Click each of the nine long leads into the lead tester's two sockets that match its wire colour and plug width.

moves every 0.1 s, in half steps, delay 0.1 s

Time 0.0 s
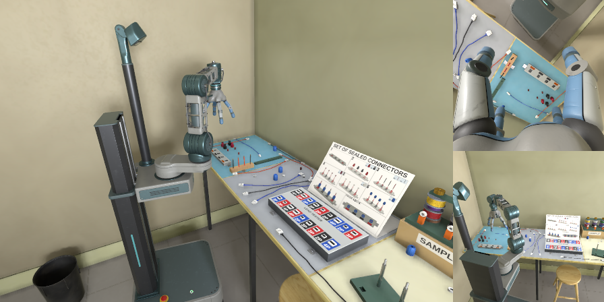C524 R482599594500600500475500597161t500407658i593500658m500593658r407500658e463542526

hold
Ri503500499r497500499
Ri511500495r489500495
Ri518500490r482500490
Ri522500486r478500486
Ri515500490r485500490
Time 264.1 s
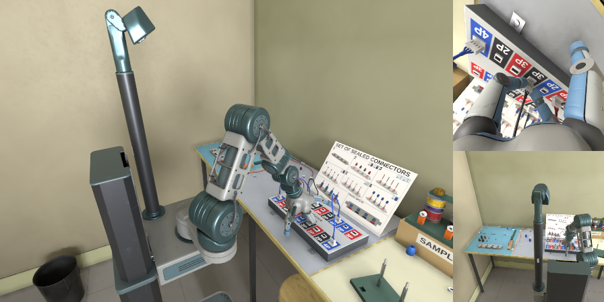C524 R574666445543589517469497595011t500486656i605500652m500515656r394500651e511551407

R503518499i494500503m500468478r506500503
R503522499i495500503
Ri496500502
R501512498r503500501
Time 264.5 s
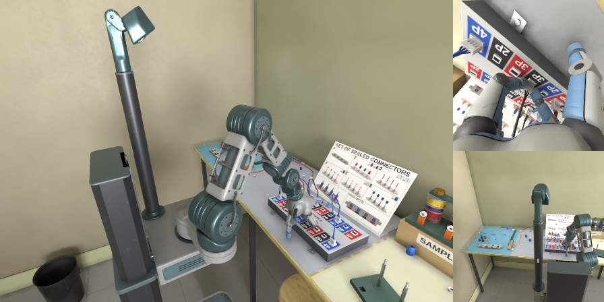C524 R574668445543588518467497595010t500486656i600500655m500515656r400500655e513552408

hold
hold
R501506498
R501502498m500469479
R501502498t500514492i506500497m500476485r493500497
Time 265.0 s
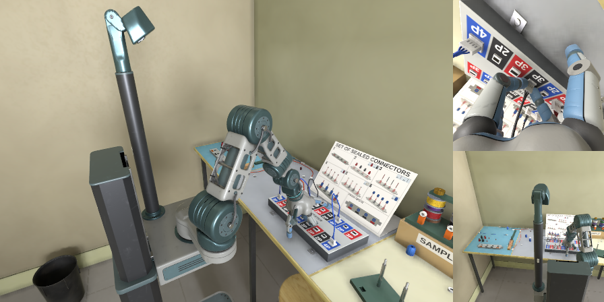C524 R574668445543589518467497594010t500486656i598500655m500515656r403500656e513552408

Rt500502498i518500490m500492496r482500490
R501502498t500494502i519500488m500505501r479500487
Rt500493502i516500489m500506502r483500488
Rt500493502i509500492m500506501r488500490
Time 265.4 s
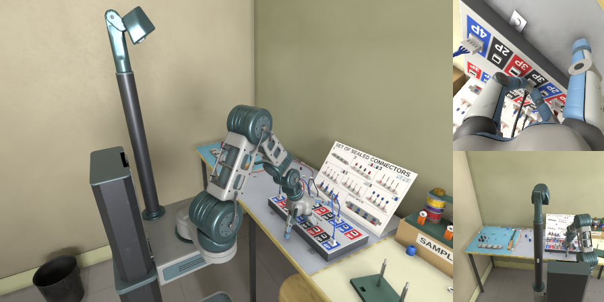C524 R574668445543589517467497595016t500483657i614500646m500518657r385500646e513552408

Rt500497501i507500494m500505501
R500498500i505500495m500501500
R500496500499500502500
R498492499498500506500
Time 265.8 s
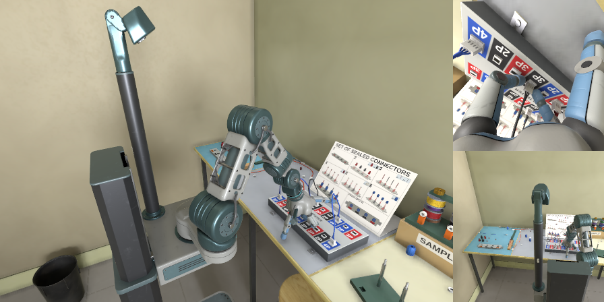C524 R574668445543589517468497595025t500478658i623500639m500522658r377500638e513552407

R494486498496500511500
R491478495492500516500
R487468495490500522500
R476458491489502530500
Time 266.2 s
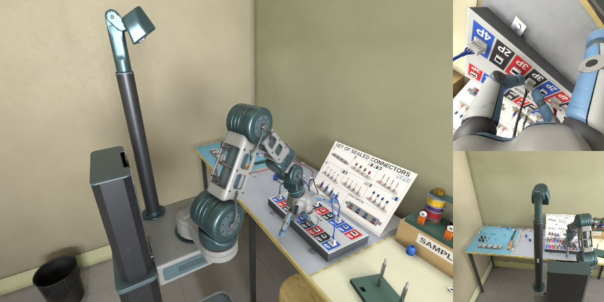C524 R572664444534593513468499595025t500478658i624500638m500522658r376500638e512550405

R463446484487502536500
R442440474489500530500
R424438465491500522500
R411442460
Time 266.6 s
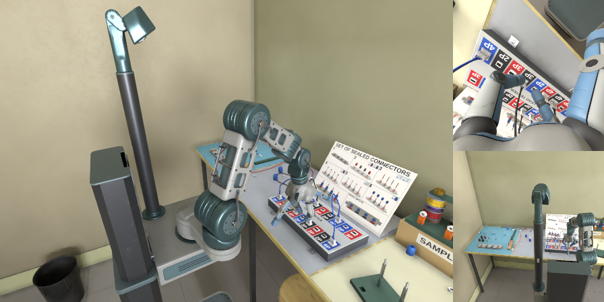C524 R562653440514599505469499595025t500478658i624500638m500522658r376500638e505545399

R409446457499500502500
R420442463
R437432470501500498500
R456432481501500498500
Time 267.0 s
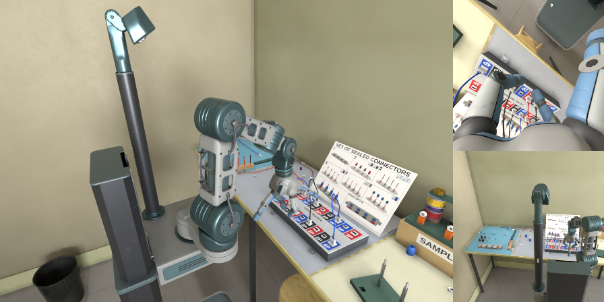C524 R545640432513599505469499595025t500478658i624500638m500522658r376500638e487542385

R473440487
R487464495
R496486499
hold
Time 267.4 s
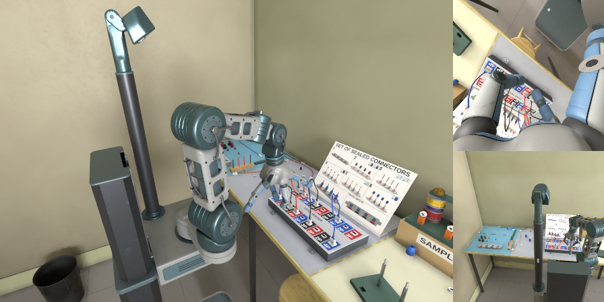C524 R540630429514599505469499595025t500478658i624500638m500522658r376500638e482542379

hold
hold
R501500503 B504500499
B516500499
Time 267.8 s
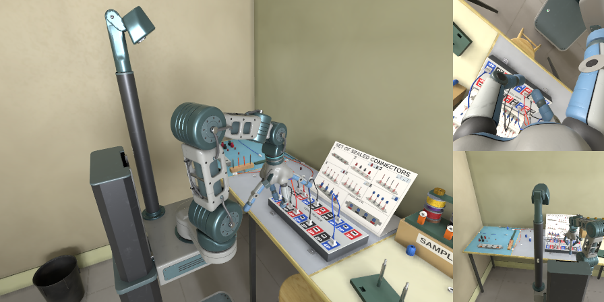C524 R540630429513599505469499595025t500478658i624500638m500522658r376500638e482542379

B530500500
B534500500
R502502501 B527500500
hold
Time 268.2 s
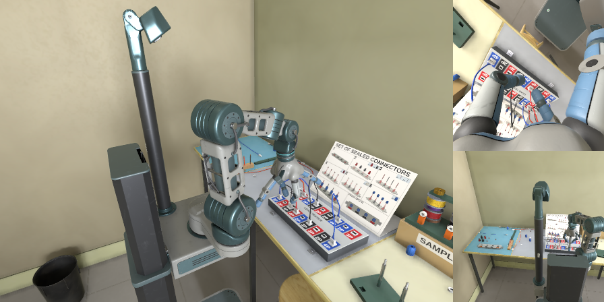C524 R552630436513599505469499595025t500478658i624500638m500522658r376500638e494542385

hold
hold
hold
hold
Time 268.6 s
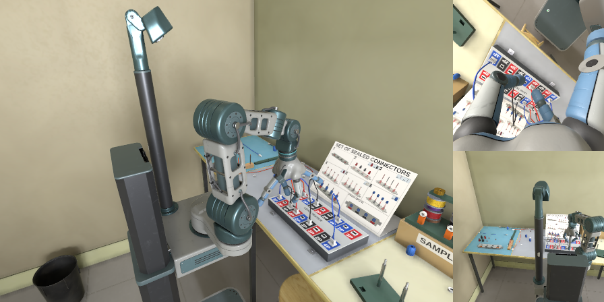C524 R552630435513599505469499595025t500478658i624500638m500522658r376500638e494542385

hold
hold
hold
R503486508500498500500t500502499m500498499
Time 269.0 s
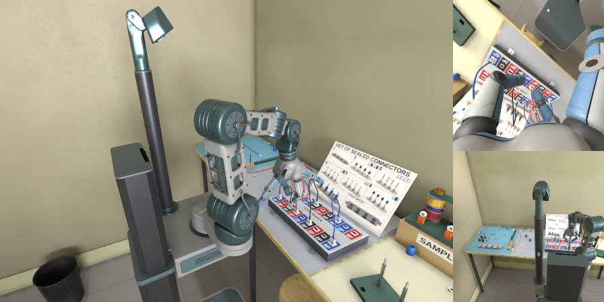C524 R552630435513599505469499595025t500478658i624500638m500522658r376500638e494542385

R508468518t500505498i499500501m500494498r502500502
R517454534498494499500t500501500i501500500m500499500r499500500
R526448549498492499500t500503499i500500501m500496498r501500501
R538456574497486501500t500499501m500501501r499500499
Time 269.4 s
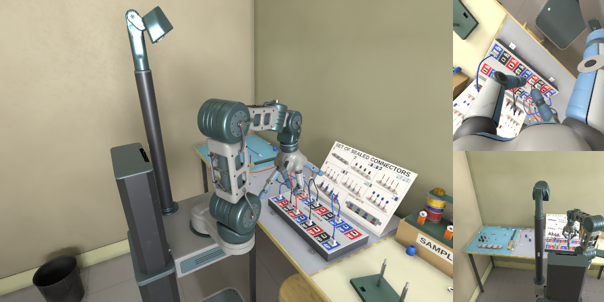C524 R555621442513599505465500594019t500481657i624500638m500519657r376500639e498542388

R550470598497482501500
R558488616496480499500
R560496623496480499500
R558500623496478499500i500500499
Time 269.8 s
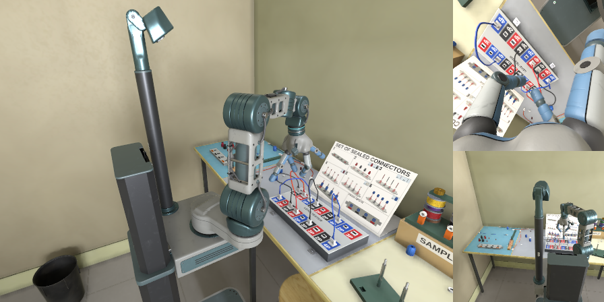C524 R567617465512599504452502588020t500480658i624500639m500519657r376500638e515543406

R560502623499478497500
R561502622499478497500
R561502622497478497500
R562502624497478497500
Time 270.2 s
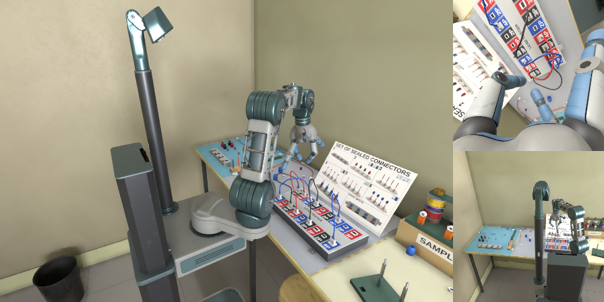C524 R579617490511599503439504579020t500480658i624500638m500520657r376500638e530547431

R562502624499478497500
R563500622500480496500
R562500620498480495500
R552502610498480495500
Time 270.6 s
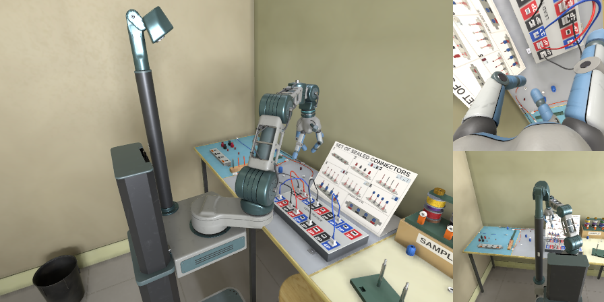C524 R593617516512599503428506569020t500480658i624500638m500520657r376500638e541555459

R547502597500482494500
R545504590503484493500
R548520598504484489500
R550546600505484487500
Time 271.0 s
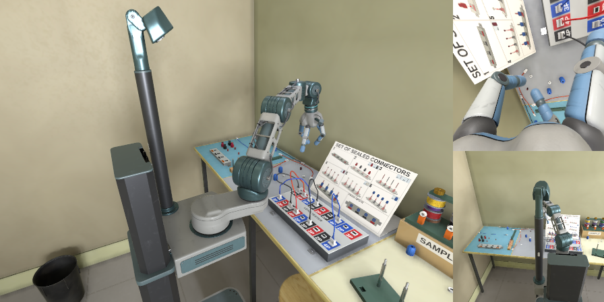C524 R602619536515599506420509559020t500480658i624500638m500520657r376500638e544563483

R541582578501486492500e526578561
R531610548499490497500
R521630529494494504500
R514630520493498506500
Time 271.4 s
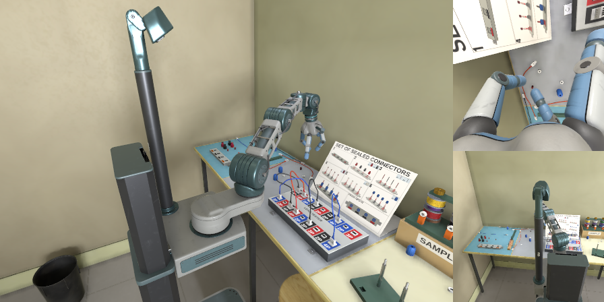C524 R609640548515599505415511552020t500480658i624500638m500520657r376500638e550580493

R509622516497498503500
R509608510500498500500e521560501
R509586505e515552499
R506568507
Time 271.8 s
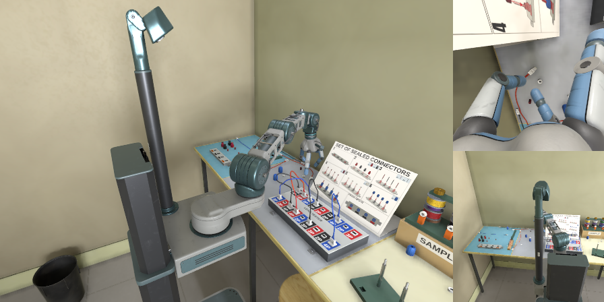C524 R610663551514599503415510551020t500480658i624500638m500520657r377500639e554593496

R504544506
R506528500500500500500r499500500
hold
Rr498500498
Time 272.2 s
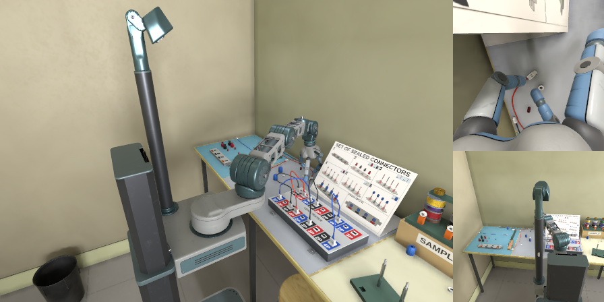C524 R610670552514599504414510550020t500480658i624500638m500520657r378500640e554596496

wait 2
R503500497
hold
Rr497500497
hold
Rr496500496
R504506495500500500500
R505514493500496500500
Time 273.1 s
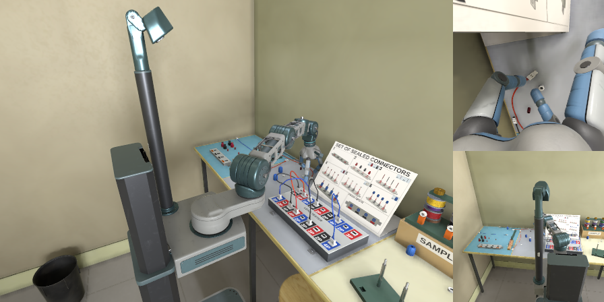C524 R610670552514599504414510549020t500480658i624500638m500520657r378500640e555596495

R505524493501494503500r495500495
R503532493501492503500r495500495
R502532494
R501528496500498500500r499500499
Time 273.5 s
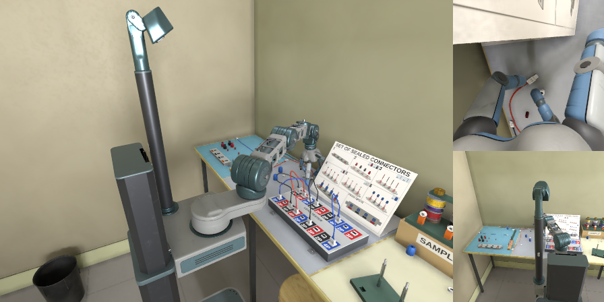C524 R611675551514599506411510545020t500480658i624500638m500520657r373500635e556598493

R500520500r503500502
R501514498r503500503
R501510498500500500500r503500503
hold
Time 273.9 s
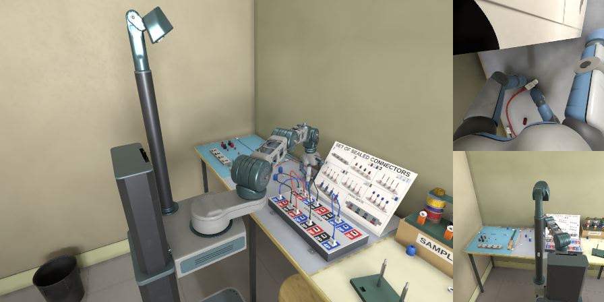C524 R611679551514599506411510544019t500480658i624500638m500518657r375500637e556599494

Rt500503499m500500501
Rt500506500m500498502
Rm500498501
Rt500505500m500497501
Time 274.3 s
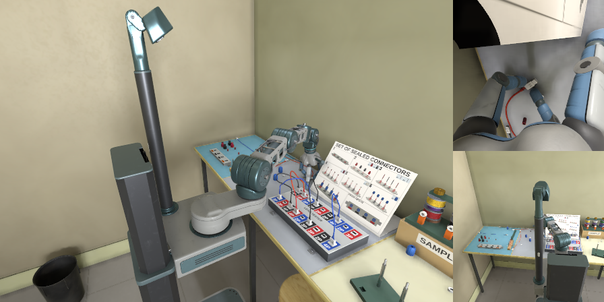C524 R610679551513599506411509544013t500484658i624500638m500516657r376500638e556599494

Rt500506500m500497501
Rt500502499m500499500
Rt500504497i499500501m500495497r502500502
Rt500507495i495500504m500491494r506500505
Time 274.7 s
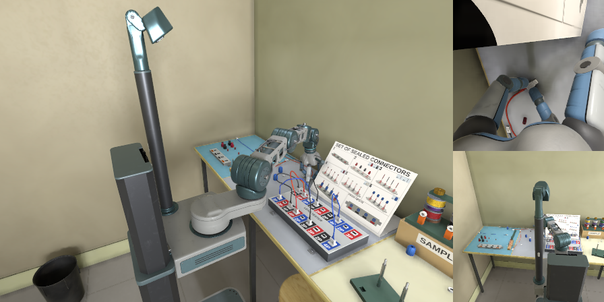C524 R610679551513599506411509544009t500487658i624500638m500514657r376500638e556599494

Ri493500506m500490495r507500506
Ri493500506r507500506
Ri493500505r507500505
Ri493500505r507500505
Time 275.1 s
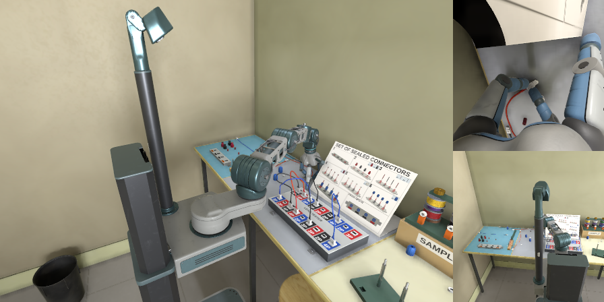C524 R611679551514599506411510544007t500488657i616500645m500514656r384500645e556599494

Ri493500505r507500505
Ri493500505r507500505
R501504496t500504498i493500505m500495498r507500505
R501496498499500502500i495500503r503500501
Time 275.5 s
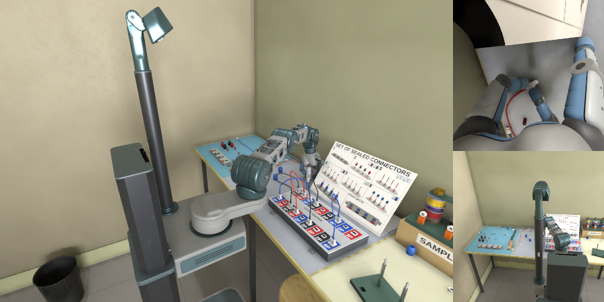C524 R611679551513599506411510544007t500488657i611500649m500514656r393500651e556599494

R500482500499500504500i498500501r498500498
R497462503498500506500t500503498m500494497
R491442507497500507500t500502499i498500501r502500501
R487426517500500506500i496500502r506500503
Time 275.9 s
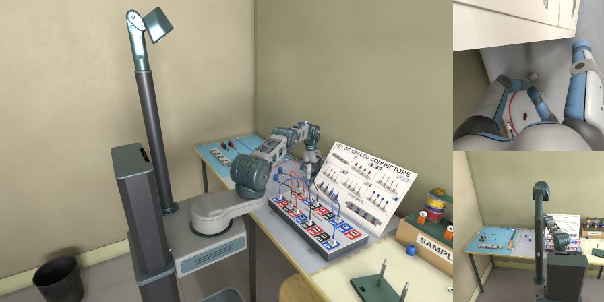C524 R610672552509599504410507544000t500491655i608500650m500509654r392500650e556598495

R484422524503498503500t500500503i516500488m500502504r484500488
R490452515e494492504
R498484506t500501502m500500503
Rt500503500m500496501
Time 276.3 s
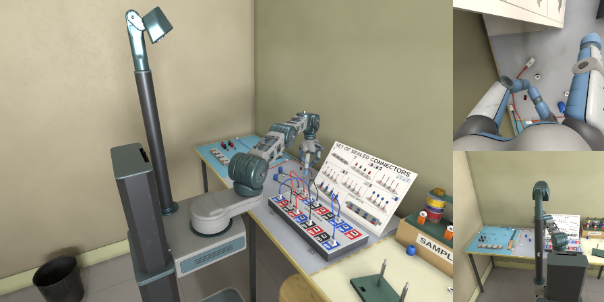C524 R608661555508599506410505543001t500491658i622500640m500511658r378500640e555596497

R500502500m500495500
Rt500503499m500496498
Rt500505498i498500502m500494497r502500502
R500500500i496500504r504500504
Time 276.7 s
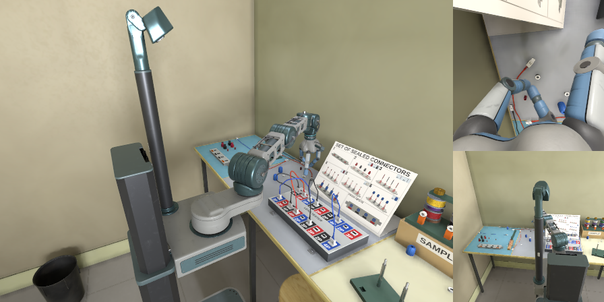C524 R608661555508600506410505543000t500493658i623500639m500509658r377500639e555596497

Ri495500504m500494497r505500504
R497500497i496500503r504500504 B502500500
R491500495i497500503r503500503 B505500500
R488500493i494500504m500495497r504500503 B507500500
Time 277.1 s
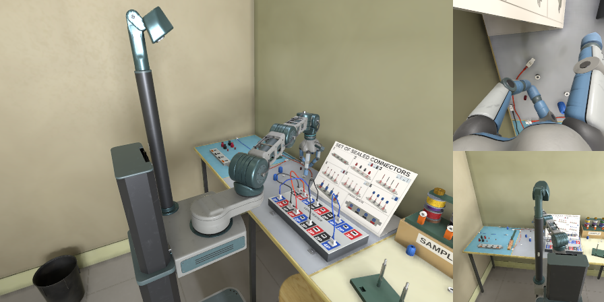C524 R608661555508600506410505543000t500494658i618500643m500509658r382500643e556594496

R488500493t500503498r502500501 B507500500
Ri497500502r501500501 B505500500
R496500499i497500502r503500502
Rr504500503
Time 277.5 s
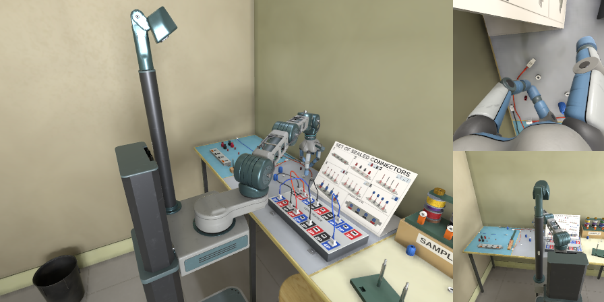C524 R608661555508600506410505543000t500494657i613500647m500509658r384500645e557592495

Rr502500501
Rm500496497r502500501
Rt500502498
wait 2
Rt500502499
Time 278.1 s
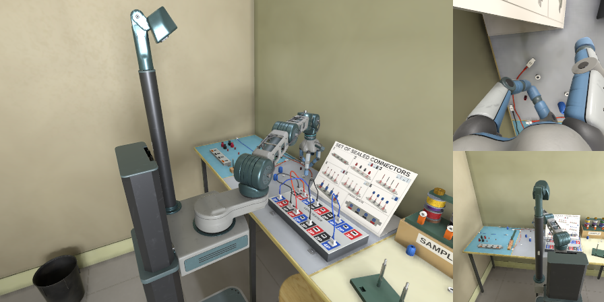C524 R608661555508600506410505543000t500493657i611500648m500509657r388500648e557592495

Rm500496498
hold
R497500501500502500500t500502499m500497498
R486498503502508501500t500497500i504500498m500501499r497500498
R469494508501516503500t500490500i509500493m500508500r491500494
R449490511502530505500t500486501i512500491m500511501r490500492
R439490513502544505500m500510501r491500492
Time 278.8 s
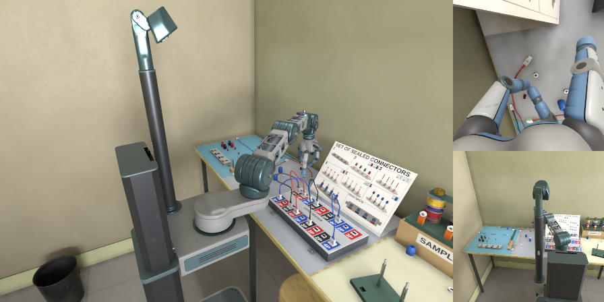C524 R603660556507600506414503551007t500487657i617500644m500513657r383500644e555589494

R448490512500562504500t500495501
R464494510500578506500t500499500m500502500
R480500507498586506500e488512519
R495502502498588506500t500501500
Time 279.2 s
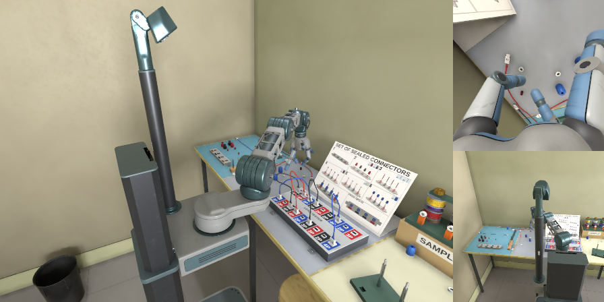C524 R594659559506600504448500585022t500479658i624500639m500520657r376500638e551588496

R500500500500588506500
R502500501500588506500t500501500m500499500
R501502498500586506500
R500502500502586507500
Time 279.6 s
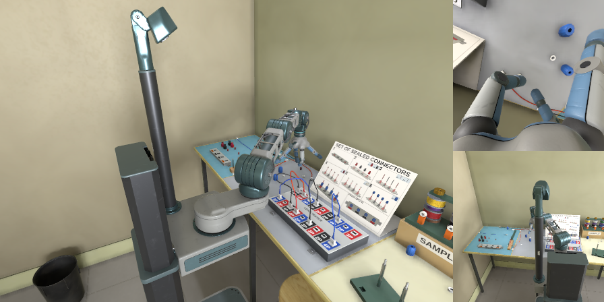C524 R593659559503600500510500599021t500480658i624500638m500520657r376500638e552591499

R501502498502588505500e516516491
R503500499502588505500
R500502500504586506500
R501502498507588505500
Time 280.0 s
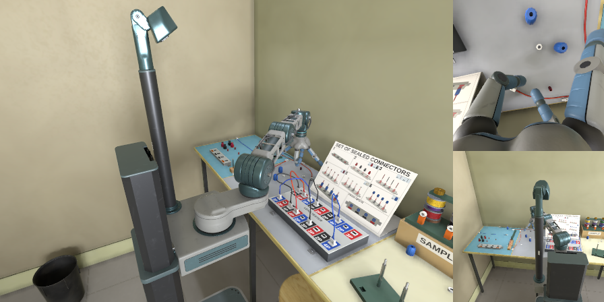C524 R593659559499600501567500574020t500480658i624500638m500519657r376500638e555592498

R499500497507588505500
R501500496506588502500
R508506495504588501500
R521514489504584501500
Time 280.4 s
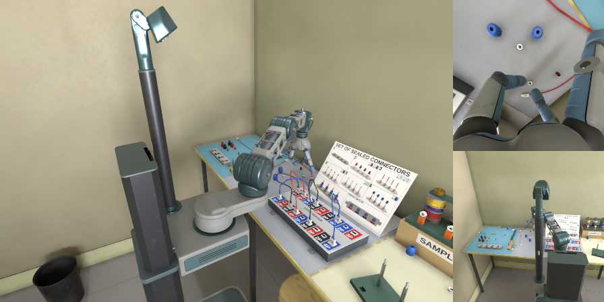C524 R593660558499600506598500519020t500480658i624500638m500519657r376500638e554585495

R546530475500574500500
R564542467498560499500
R565544469496542500500
R553534473496528500500
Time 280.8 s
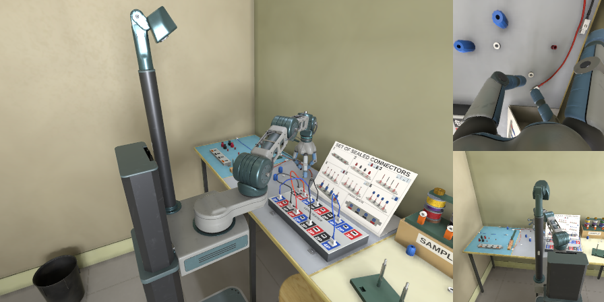C524 R604667553502600505595500469020t500480658i624500638m500519657r376500638e559589495

R537524482497518501500
R524514488498512499500
R511508493
hold
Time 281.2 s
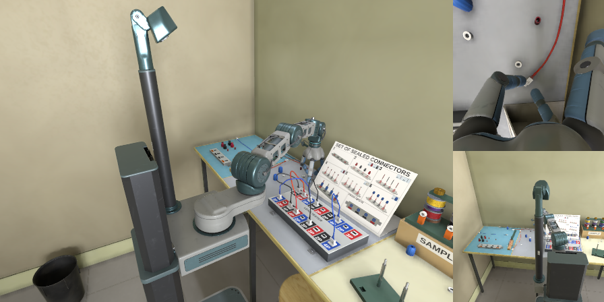C524 R611671549501600503590500457020t500480658i624500638m500519657r376500638e561595495

hold
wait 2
R500500500
R500506500
R500514500
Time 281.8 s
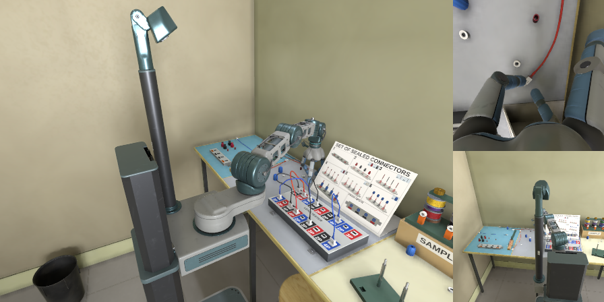C524 R611672549502600503590500457020t500480658i624500638m500519657r376500638e561595496

R500522500500498500500
R500526500
R502524501
R500522500
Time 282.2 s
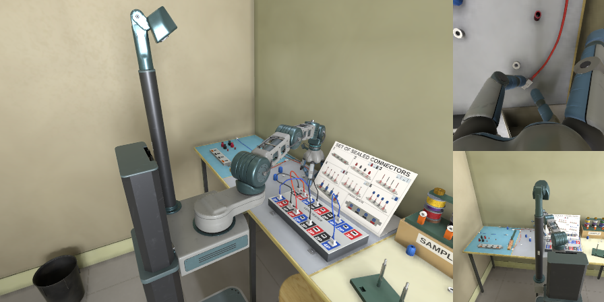C524 R611676549502600503591500458020t500480658i624500638m500519657r376500638e561598496

R500516500
R500510500502498501500
hold
hold
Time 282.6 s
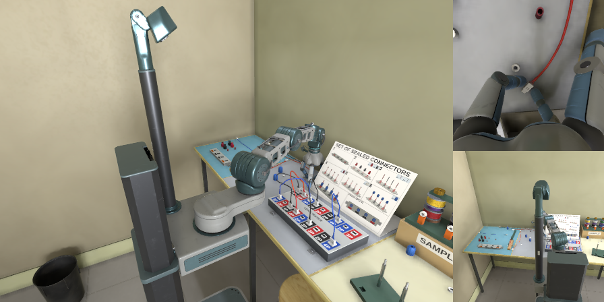C524 R611679549501600504591500459019t500481657i624500638m500519657r376500638e562599496

hold
Rt500505500m500496500
hold
Rt500505500m500496500
Rt500505500m500496500
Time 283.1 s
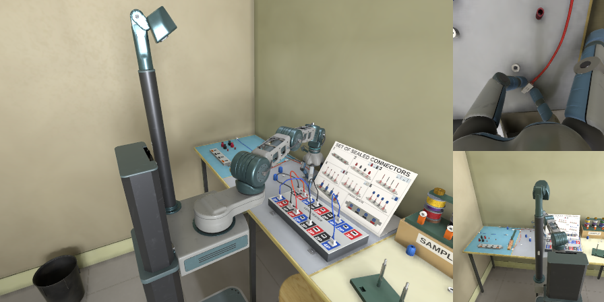C524 R611679550501600504591500459012t500485657i624500638m500516657r376500638e562599496

Rt500505500m500495500
Rt500502499m500497499
Rt500504497i498500501m500493496r502500502
Rt500507495i495500505m500489493r506500505
Ri493500506m500488494r507500506
